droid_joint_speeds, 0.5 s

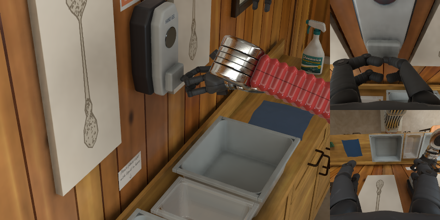R joints 145 28 -116 86 -44 98 140, 445 -157 1548, 0 0 -100, 0 100 0, 126, tips 18 -74 147, 18 74 147, -18 74 147, -18 -74 147. L joints 115 21 -128 119 -160 79 34, 610 76 1341, 97 0 -26, 0 -100 0, 0, tips 0 0 146, 18 -12 108, -18 -11 108, -18 11 108. Torso joints 692. Camera -64 1363 2141, 42 -73 -53, -87 -49 -1

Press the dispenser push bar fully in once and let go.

[-0.01, -0.01, 0.00, -0.02, 0.00, 0.00, -0.01, 0.00, 0.000, 0.000, 0.000, 0.000, 0.000, 0.000, 0.000, 0.000, 0.000, 0.000, 0.000, 0.000, -0.01, -0.02, -0.02, -0.16, 0.00, -0.14, -0.02, 1.00, 0.000, 0.000, 0.000, 0.000, 0.000, 0.000, 0.000, 0.000, 0.000, 0.000, 0.000, 0.000, 0.000]
